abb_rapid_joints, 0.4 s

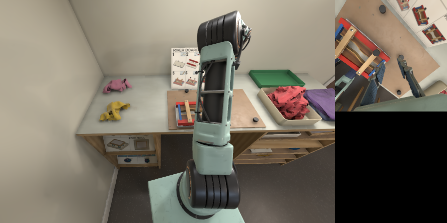R joints 15 46 -36 72 26 70 82, 517 -348 176, 0 -1 -100, 73 -69 0, 44. Torso joints 378. Base. Camera -6 117 669, 62 -15 -77, -24 -97 0
MoveAbsJ [14.8,45.6,-35.9,72.1,26.0,70.2,82.3], vmax, fine, tool0;
g_MoveTo 44.3;
Set_torso [377.8];
Set_base [0.0,0.0,0.0];

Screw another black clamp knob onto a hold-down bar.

MoveAbsJ [24.5,50.0,-26.4,61.7,20.6,72.3,35.8], vmax, fine, tool0;
Set_base [0.0,0.1,0.0];
